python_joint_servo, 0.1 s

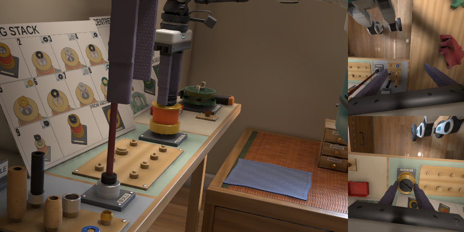R joints 93 64 -100 95 -89 82 -135, 470 -379 107, 0 0 -100, 26 96 0, 54. L joints 113 48 -98 100 107 -96 52, 454 238 265, 0 0 -100, 0 100 0, 128. Torso joints 358. Base. Camera 355 807 380, 8 -96 -26, -99 -11 10
right.servo_j([1.615, 1.123, -1.743, 1.650, -1.559, 1.434, -2.350])
right.gripper.move(0.054)
left.servo_j([1.974, 0.844, -1.719, 1.751, 1.860, -1.676, 0.904])
left.gripper.move(0.128)
torso.move(0.358)
base.move(0.000, 0.000, 0.000)

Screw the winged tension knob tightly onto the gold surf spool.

right.servo_j([1.615, 1.122, -1.743, 1.654, -1.564, 1.434, -2.371])
